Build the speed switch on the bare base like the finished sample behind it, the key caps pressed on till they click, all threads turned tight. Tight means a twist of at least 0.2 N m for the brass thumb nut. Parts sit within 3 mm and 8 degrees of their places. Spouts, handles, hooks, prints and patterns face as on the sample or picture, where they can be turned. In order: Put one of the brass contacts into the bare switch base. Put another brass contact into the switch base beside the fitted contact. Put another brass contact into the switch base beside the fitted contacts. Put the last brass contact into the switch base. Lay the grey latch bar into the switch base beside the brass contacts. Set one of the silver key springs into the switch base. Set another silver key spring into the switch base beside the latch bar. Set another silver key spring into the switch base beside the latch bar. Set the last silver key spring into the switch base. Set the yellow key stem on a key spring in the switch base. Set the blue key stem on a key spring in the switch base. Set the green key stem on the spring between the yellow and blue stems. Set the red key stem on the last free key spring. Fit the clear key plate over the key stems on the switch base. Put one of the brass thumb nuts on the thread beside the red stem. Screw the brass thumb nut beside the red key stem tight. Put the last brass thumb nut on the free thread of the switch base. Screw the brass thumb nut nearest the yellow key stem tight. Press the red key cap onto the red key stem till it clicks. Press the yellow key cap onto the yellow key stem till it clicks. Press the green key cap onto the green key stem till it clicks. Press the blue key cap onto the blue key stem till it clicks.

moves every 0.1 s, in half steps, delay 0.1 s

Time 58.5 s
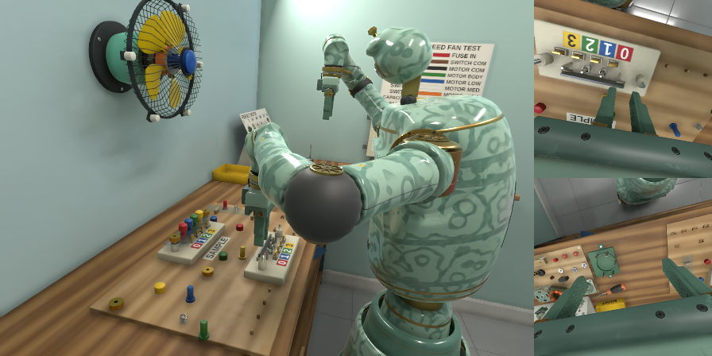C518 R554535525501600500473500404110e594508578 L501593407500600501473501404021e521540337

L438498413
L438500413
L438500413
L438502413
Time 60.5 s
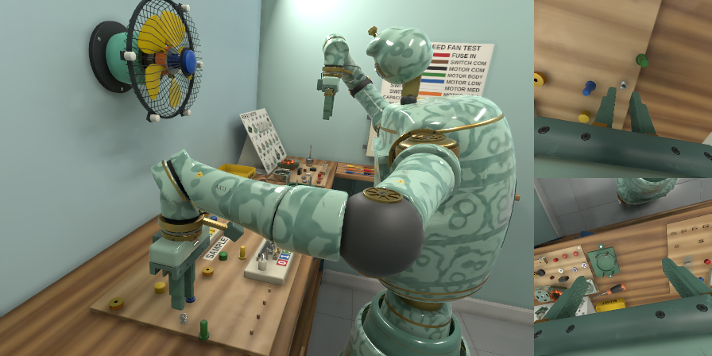C518 R554535525501600500473501404110e594508578 L471600365500600500473500404021e533543327

L502526499
L502522499
L502518501
L500514500
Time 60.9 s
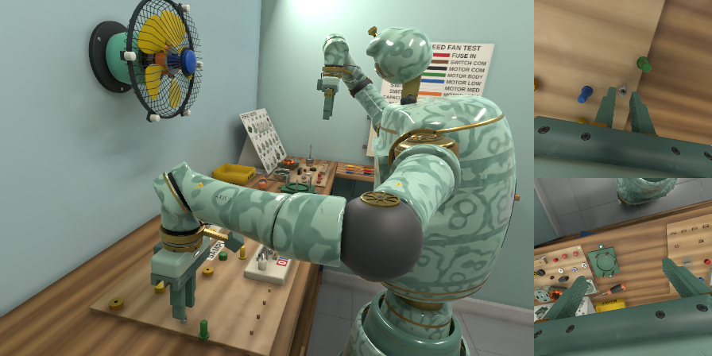C518 R554535525501600500473501404110e594508578 L471605364500600500473500404021e533544327

L500510500
L502506501
L502502501
hold
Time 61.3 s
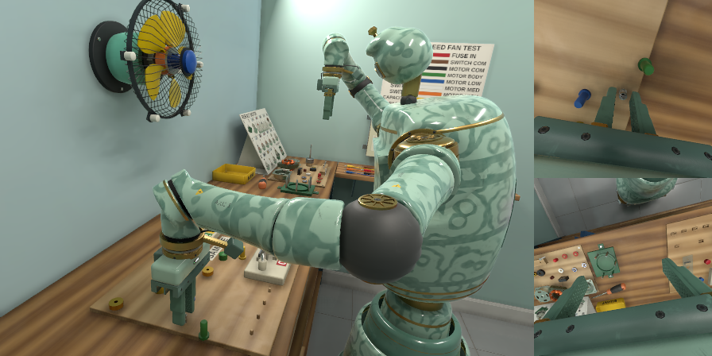C518 R554535525501600500473501404110e594508578 L471608364500600500473500404021e533545327

L500500500500500500479
hold
hold
hold
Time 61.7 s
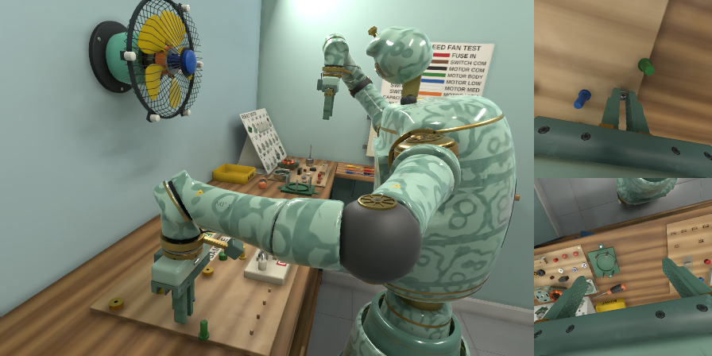C518 R554535525501600500473501404110e594508578 L471608364500600500473500404010e533545327

L502496501
L502488501
L505476506
L516456517
L528440533
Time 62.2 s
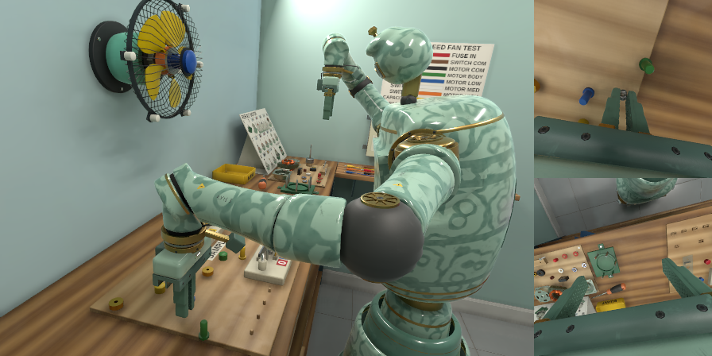C518 R554535525501600500473501404110e594508578 L472604366500600500473500404010e533544327

L541440552
L552452565
L556472571
L558488571e484490512
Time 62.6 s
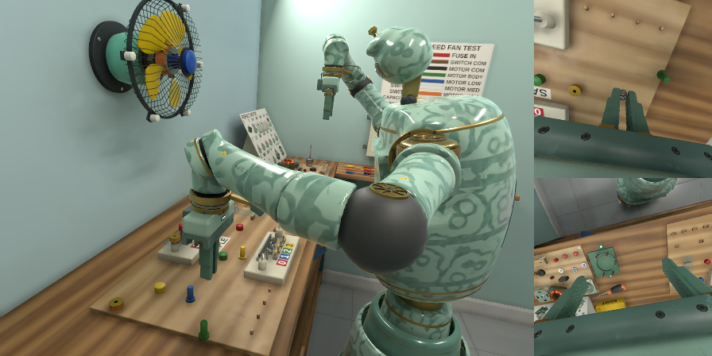C518 R554535525501600500473501404110e594508578 L481592378499600500473500404010e533541326

L560496574
L560498574
L560500574
L560502574
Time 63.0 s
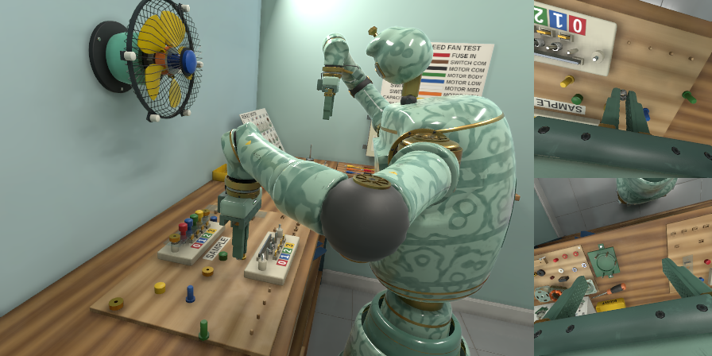C518 R554535525501600500473501404110e594508578 L494591394499600500473500404010e529540329

L555504568
L549506562
L535504546
L521504527
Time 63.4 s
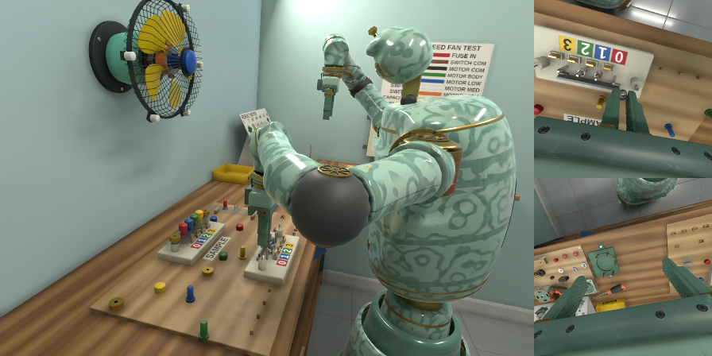C518 R554535525501600500473501404110e594508578 L505592408500600500473500404010e521540336

L511504512
L503504503
hold
hold
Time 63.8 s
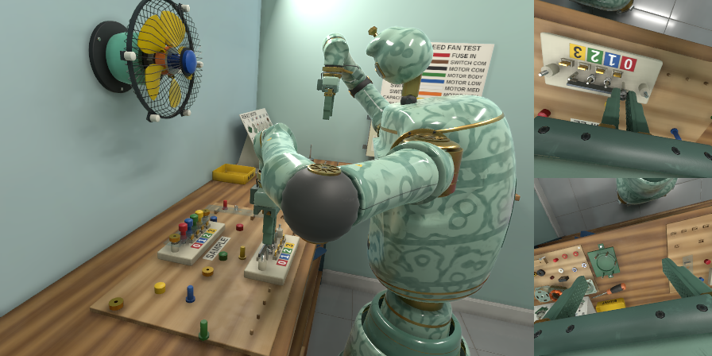C518 R554535525501600500473501404110e594508578 L507593410500600500473500404010e519540339

hold
L501502498
L501508498
L501510498
L500512500
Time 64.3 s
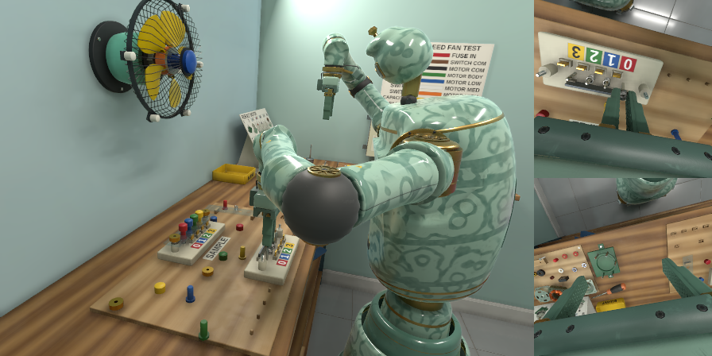C518 R554535525501600500473501404110e594508578 L507595410500600500473500404010e519541339

L500518500
L500524500
L500526500
L502522499
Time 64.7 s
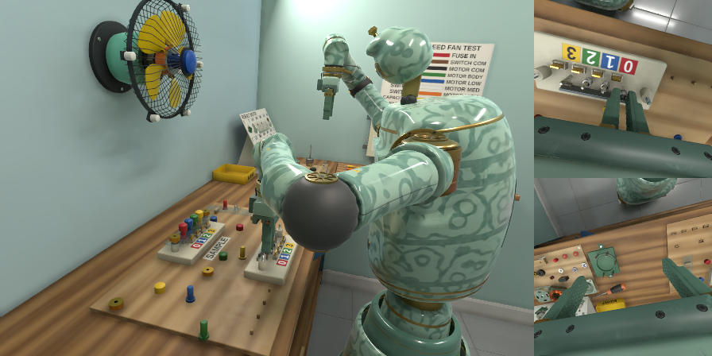C518 R554535525501600500473501404110e594508578 L507599410500600500473500404010e519543339

L502516499
L500512500
L500506500
hold
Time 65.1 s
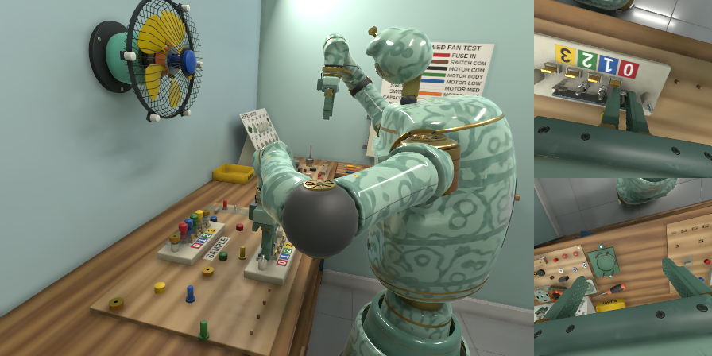C518 R554534525501600500473501404110e594508578 L507603410500600500473500404010e519545339

hold
L500500500
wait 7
L500500500500500500510
L500500500500500500507
hold
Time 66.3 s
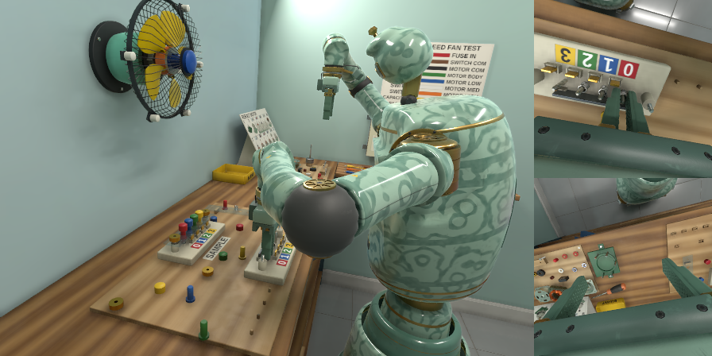C518 R554535525501600500473501404110e594508578 L507603410500600500473500404020e519545339

hold
L502496501
L502484501
L502470501
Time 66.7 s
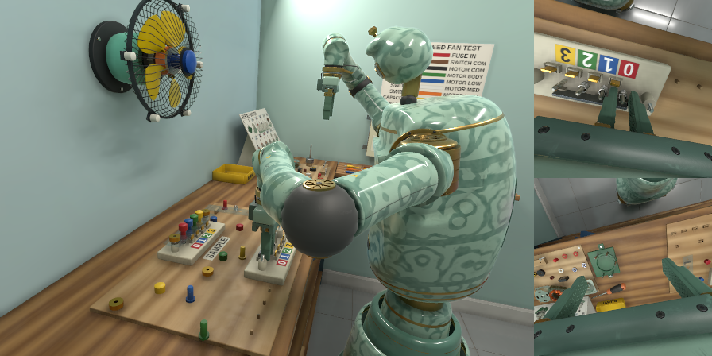C518 R554535525501600500473501404110e594508578 L507602410500600500473500404017e519545339

L499458504
L497458512500500500504
L491474537
L482490563498498499500
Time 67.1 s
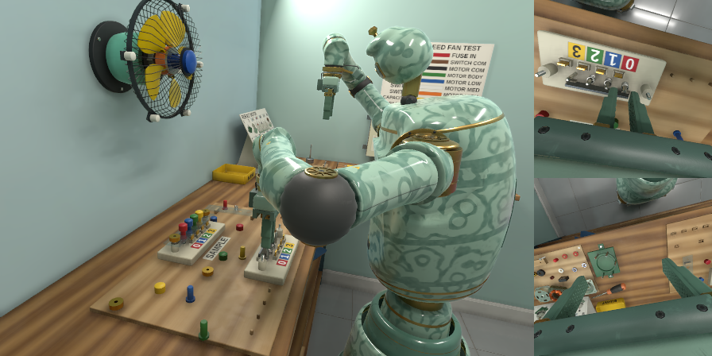C518 R554535525501600500473501404110e594508578 L507594411500600501473500404021e518541340

L475496586
L471498600500498500500
L470498604502496501500
L470498604
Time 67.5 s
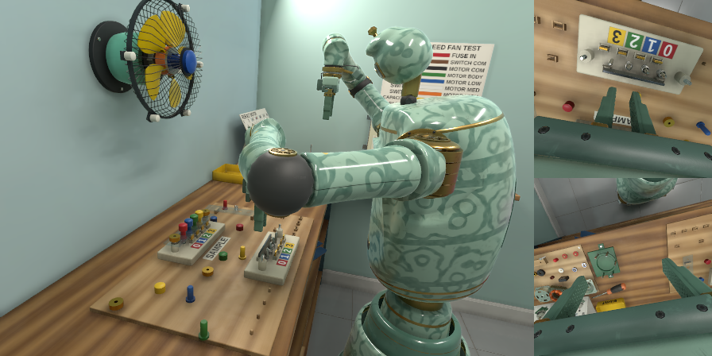C518 R554535525501600500473501404110e594508578 L501593429501600499474499403021e506539357

L470498604502496501500
L469500606e479506602
L469500606501496502500e486510604
L470500604
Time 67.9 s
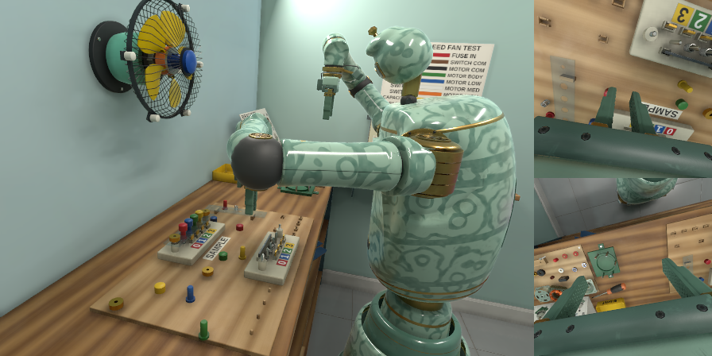C518 R554535525501600501473501404110e594508578 L494593452501600499477499403021e499539381

L470500604502498501500
L470502604502496501500
L468512601
L472524590501498502500
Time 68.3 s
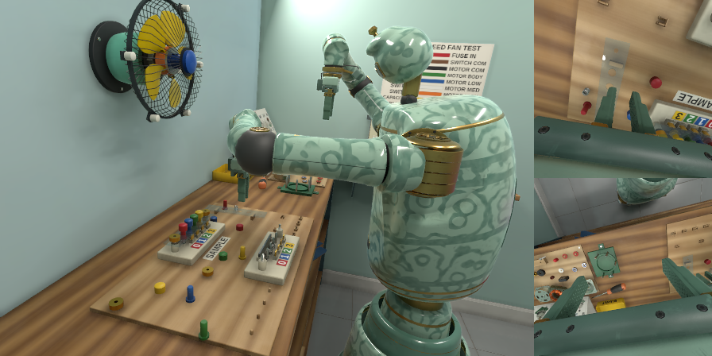C518 R554535525501600501473501404110e594508578 L488594476501600499480499402021e499539405

L481528565
L488524540503498503500
L492514519
L496506505
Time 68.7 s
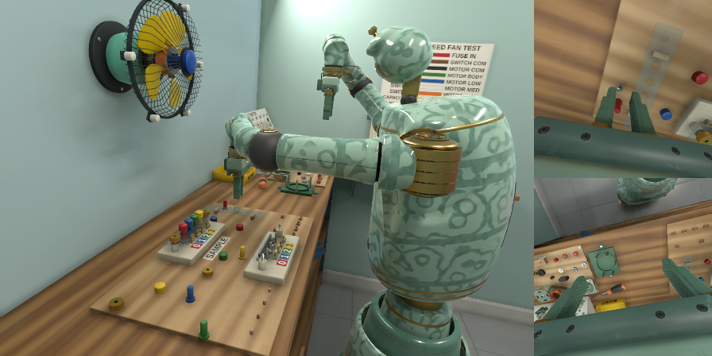C518 R554535525501600500473501404110e594508578 L483599491500600499481499402021e505543422

hold
hold
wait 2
L501500498
hold
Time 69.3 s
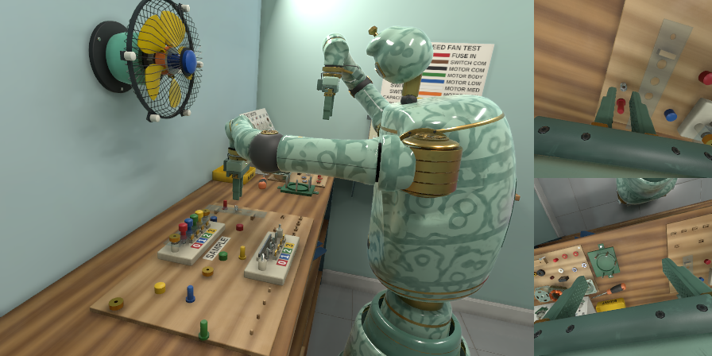C518 R554535525501600500473501404110e594508578 L483600491500600500481500402021e505544422

hold
L501500498
L499510498
L497522497
L497526497
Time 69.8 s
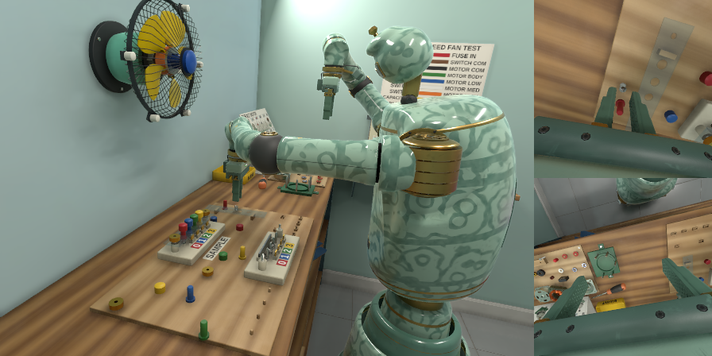C518 R554535525501600500473501404110e594508578 L483602491500600500481500402021e505544422

L499524498
L500518500
L502514501
L502510501
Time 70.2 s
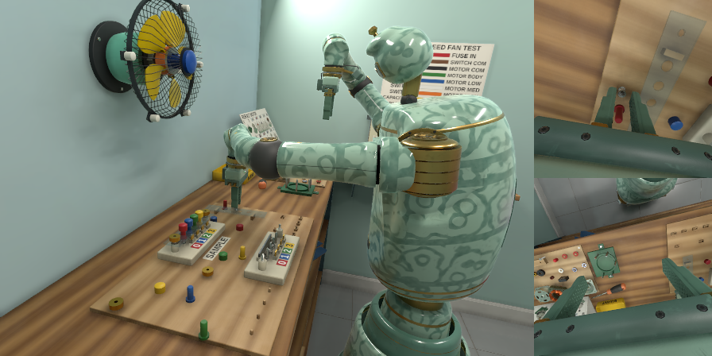C518 R554535525501600500473501404110e594508578 L482607491500600500481500402021e505548422

L500506500
hold
hold
L501498498500500500479
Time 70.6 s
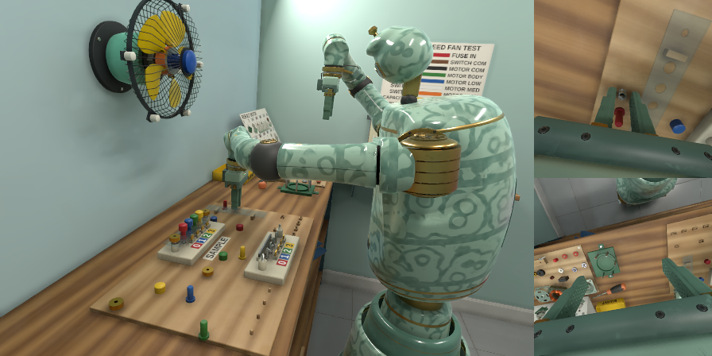C518 R554535525501600500473501404110e594508578 L482608491500600500481500402021e505549422

hold
hold
hold
L502498501
L502486501
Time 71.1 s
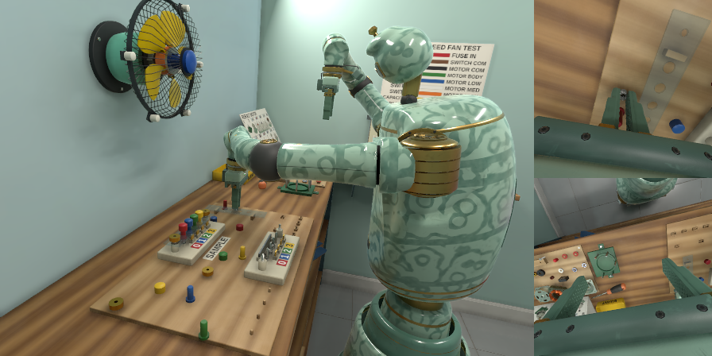C518 R554535525501600500473501404110e594508578 L482608491500600500481500402010e505549422

L502470499
L508448488
L514432473
L528438448501502498500
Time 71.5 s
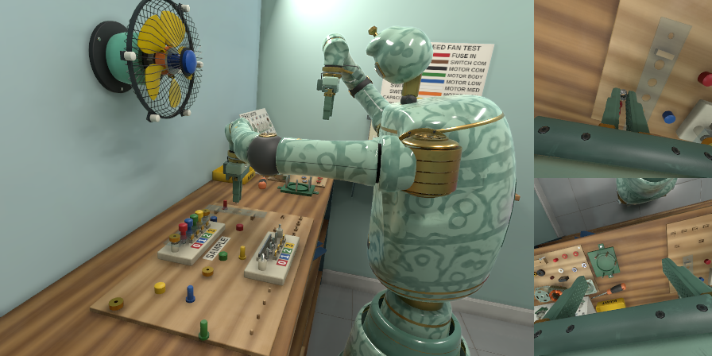C518 R554535525501600500473500404110e594508578 L483599489499600500481500402010e504545420

L538456426499504498500
L544478413498504499500
L548494408498504499500
L549500404499504498500
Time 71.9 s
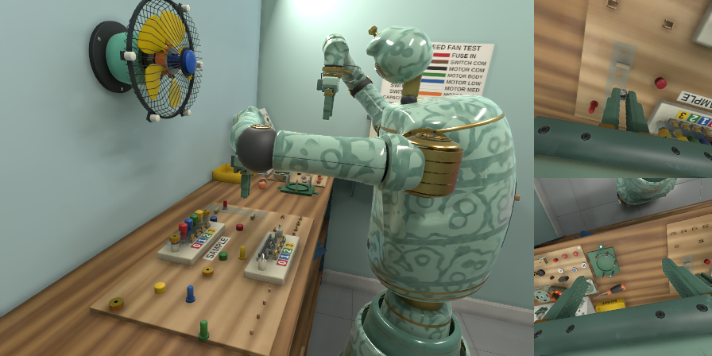C518 R554535525501600500473500404110e594508578 L491592473499600501479500402010e499538403

L549500404499504498500e499502404
L549500404499504498500
L548502406499504498500
L550500406498504499500
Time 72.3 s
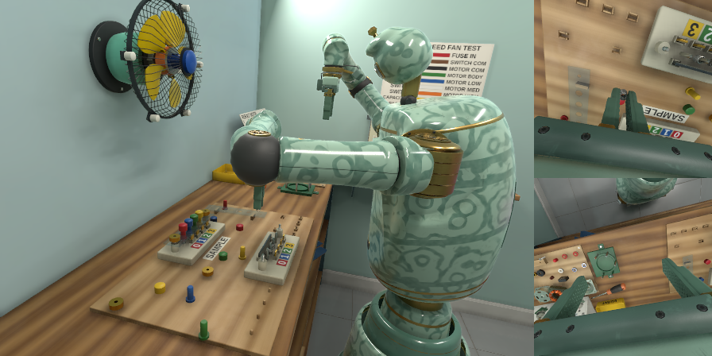C518 R554535525501600500473500404110e594508578 L501592452499600501476501403010e499538382

L550500408498504499500
L542504421
L533506437499502498500
L519506462
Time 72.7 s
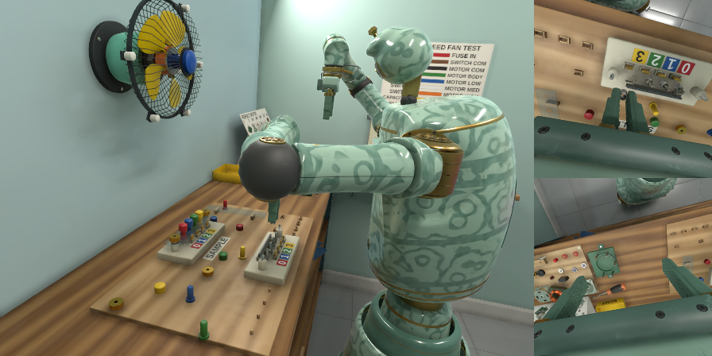C518 R554535525501600500473500404110e594508578 L511592434499600501474501403010e504537363

L509506484498502499500
L504506495
hold
hold
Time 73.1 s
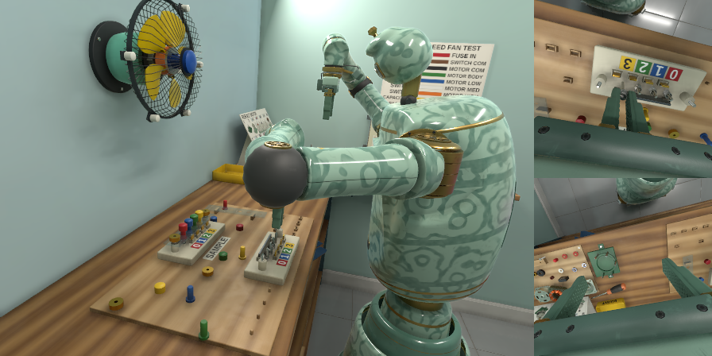C518 R554535525501600500473500404110e594508578 L513593430500600500473500404010e506538358

hold
L500504500
L499508502500498500500
L499510502
L500512500
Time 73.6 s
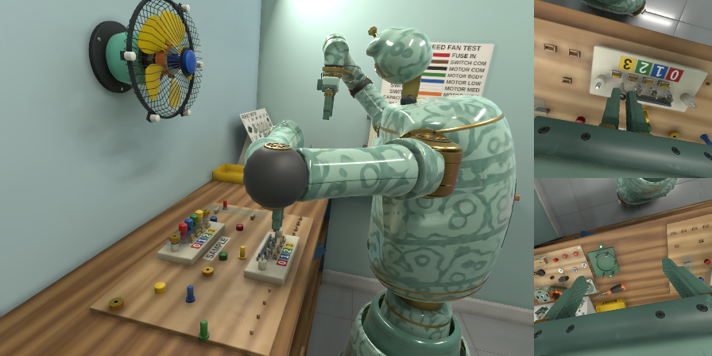C518 R554535525501600500473501404110e594508578 L513594430500600500473500404010e506538358

L502520501e500522500
L502526501
L500524500
L501522498
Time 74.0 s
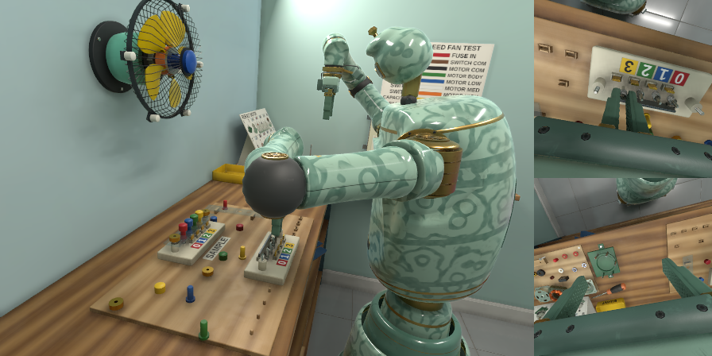C518 R554535525501600500473501404110e594508578 L513599431500600500474500404010e506542358

L502518499
L500512500
hold
L500502500
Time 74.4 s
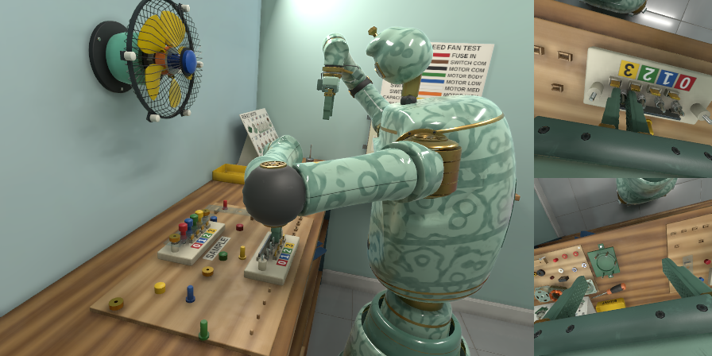C518 R554535525501600500473501404110e594508578 L513603430500600500473500404010e506545358

hold
hold
L500500500
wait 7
L500500500500500500510
L500500500500500500507
hold
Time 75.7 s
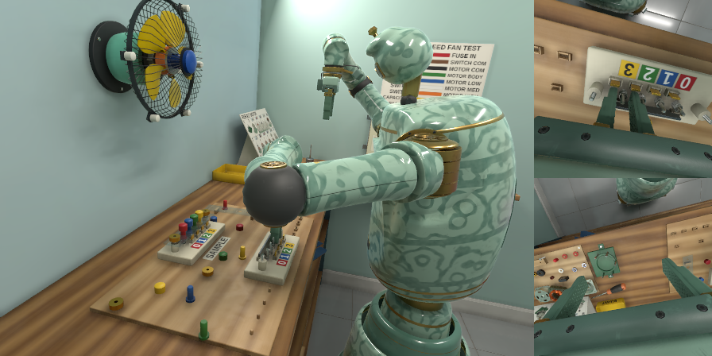C518 R554535525501600500473501404110e594508578 L513603430500600500473500404020e506545358

hold
L502496501
L502484501
L500472500
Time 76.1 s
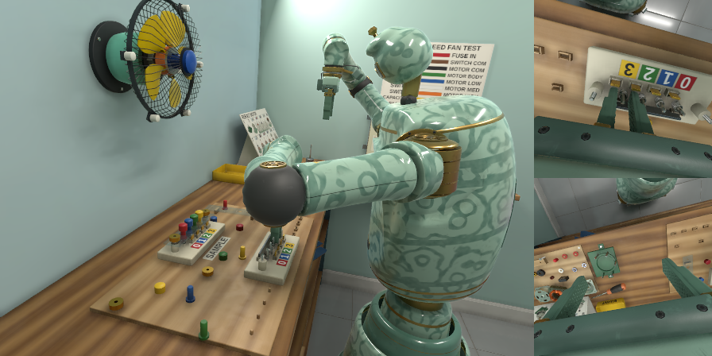C518 R554535525501600500473501404110e594508578 L513602430500600500474500404017e506545358

L499460498
L492458493500500500503
L470472481
L449492468
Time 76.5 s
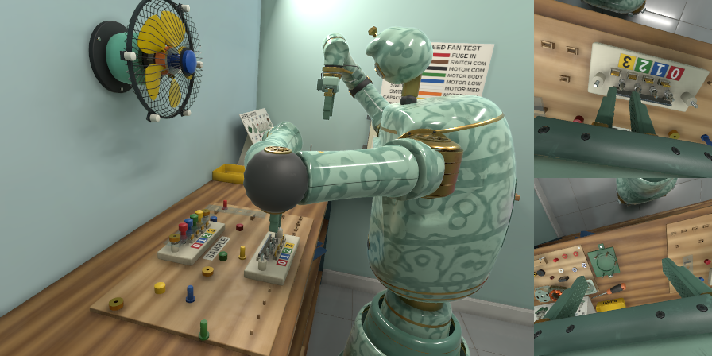C518 R554535525501600500473500404110e594508578 L511594429500600500473500404020e506539358

L431506459
L426514455
L444518465
L464516479
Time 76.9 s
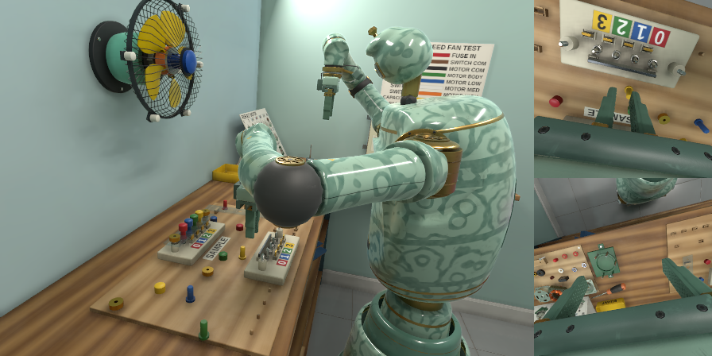C518 R554535525501600500473501404110e594508578 L496596421501600500474500404020e510541350

L484510491
hold
L500502500
hold
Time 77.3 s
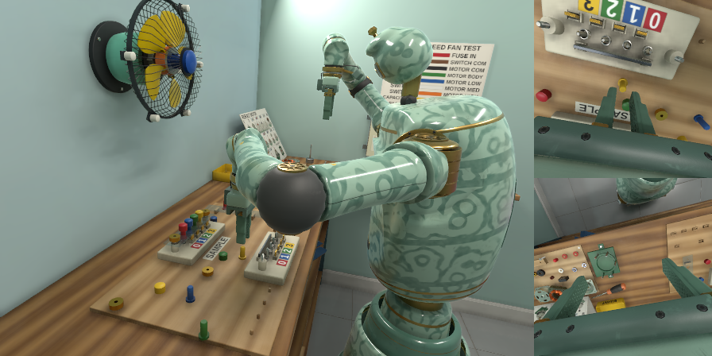C518 R554535525501600500473501404110e594508578 L493598419500600500474500404020e511543349

L502500501
hold
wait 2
L502508501
L502520499
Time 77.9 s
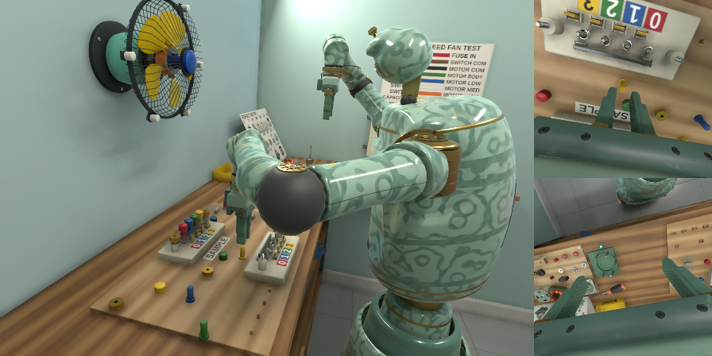C518 R554535525501600500473501404110e594508578 L493598419500600500474500404020e511543349

L502524499
L500520500
L500516500
L500514500
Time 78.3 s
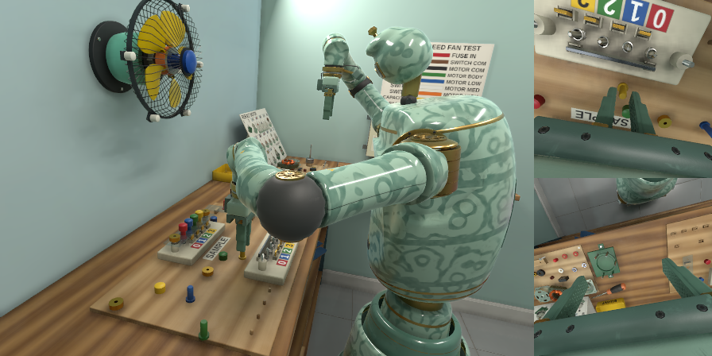C518 R554535525501600500473501404110e594508578 L493603419500600500473500404020e511545349

L500510500
L502506501
hold
L501500498
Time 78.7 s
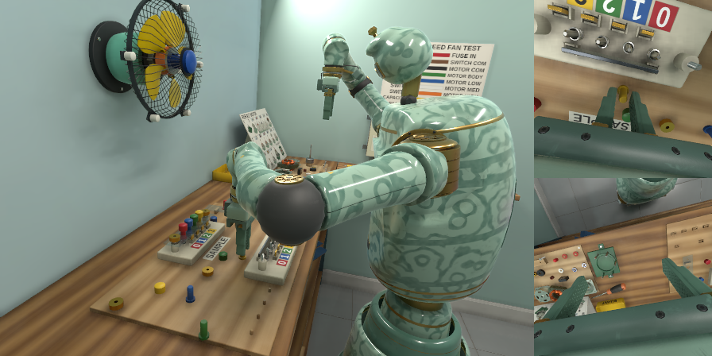C518 R554535525501600500473501404110e594508578 L493606419500600500474500404020e511547349

L501500498500500500480
hold
hold
hold
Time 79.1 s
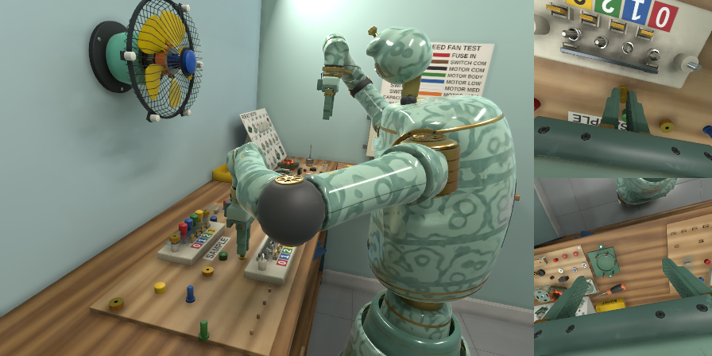C518 R554535525501600500473501404110e594508578 L493606419500600500474500404011e511547349

L502496501
L502484501
L502470501
L504448501
L509432505
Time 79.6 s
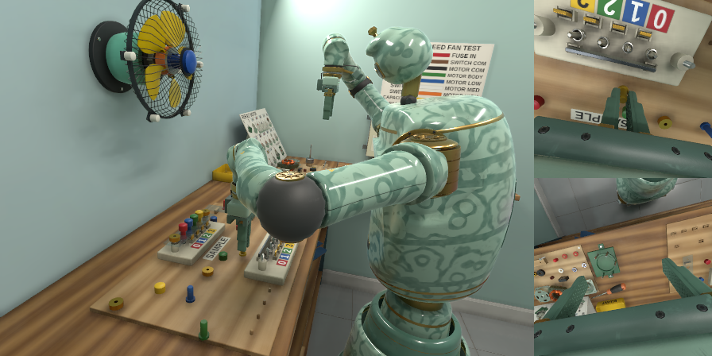C518 R554535525501600500473501404110e594508578 L493602419500600500473500404011e511545349

L528442517
L552464530
L570484539
L577500543e479496538
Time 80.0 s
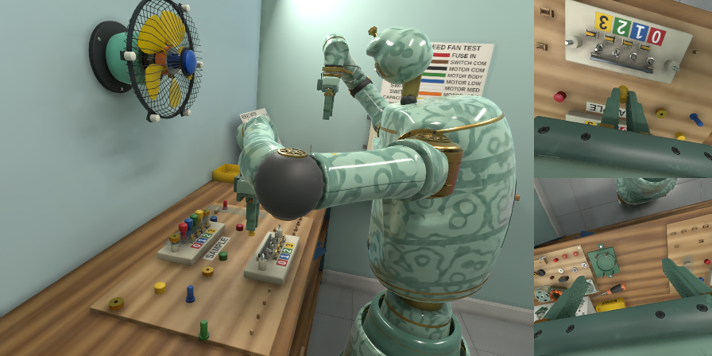C518 R554535525501600500473501404110e594508578 L499591423500600500474500404011e510538351

L561506534
L538506521
L518504509
L508504502
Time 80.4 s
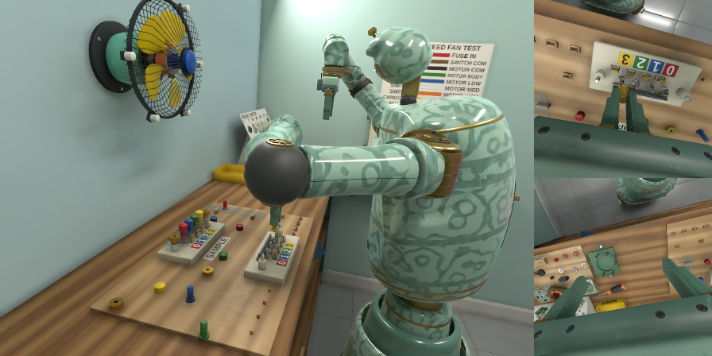C518 R554535525501600500473501404110e594508578 L512591430500600500474500404011e506537358

L502502501
hold
hold
hold
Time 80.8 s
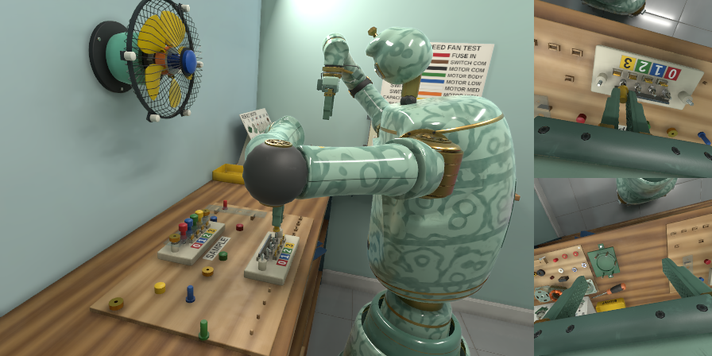C518 R554535525501600500473501404110e594508578 L513592430500600500474500404011e506537358

hold
L502502501500502500500
L502506501
L500510500
L501510498
L501510498
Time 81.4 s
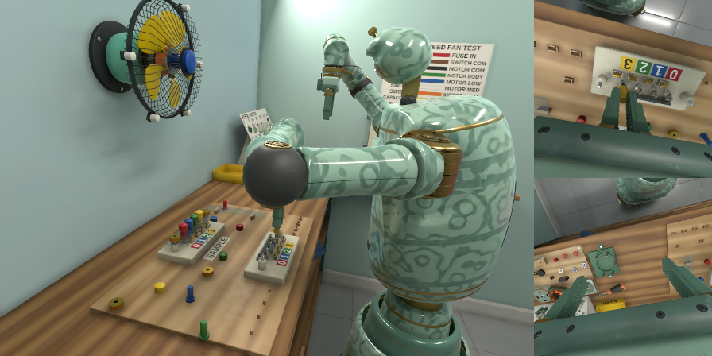C518 R554535525501600500473501404110e594508578 L513593430500600500473500404011e506538358

L502510501
L502510501
L500510500
L501510498
